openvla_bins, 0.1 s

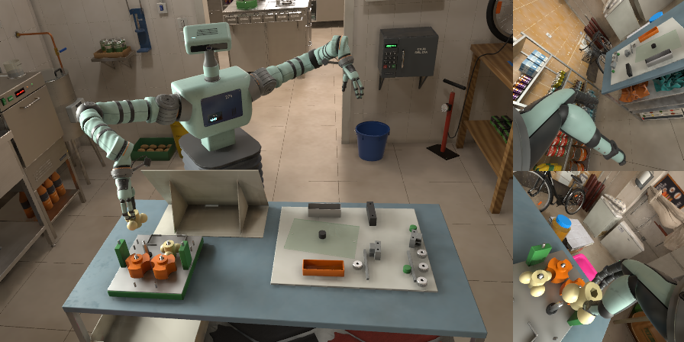R -399 133 1336, 10 85 52, 6 51 -86, 28, tips 13 18 104, 20 59 105, 5 59 105. L 394 -326 1735, 9 85 52, -48 -43 77, 81, tips 13 10 103, 18 -89 104, 3 -89 105. Base. Camera 1003, -9 -85 -53

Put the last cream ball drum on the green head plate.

131 135 133 128 128 128 44 128 128 128 128 128 128 128 128 128 128 128 128 128 128 128 255 128 128 128 128 128 128 128 128 128 128 128 128
